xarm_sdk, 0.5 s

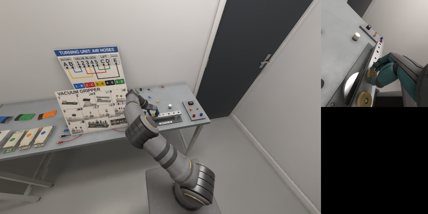R 506 90 932, 0 -1 -100, -18 -98 1, 19, tips 10 23 104, 18 54 105, 3 56 105. Base. Camera 20 142 1517, 68 -15 -72, -21 -98 0
arm.set_servo_cartesian([506.3, 90.2, 931.6, 179.7, 0.0, -10.6])
arm.set_gripper_position(204)
arm.move_thumb(9.6, 23.0, 103.9)
arm.move_index(18.0, 53.9, 105.3)
arm.move_middle(3.1, 56.1, 105.2)
base.move(0.0, 0.0, 0.0)

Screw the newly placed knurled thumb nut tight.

arm.set_servo_cartesian([503.5, 90.9, 931.6, 179.6, 0.4, -7.2])
arm.set_gripper_position(0)
arm.move_thumb(24.4, 53.0, 90.9)
arm.move_index(16.4, 32.7, 96.3)
arm.move_middle(3.7, 43.9, 100.2)
base.move(0.2, 0.1, 0.0)
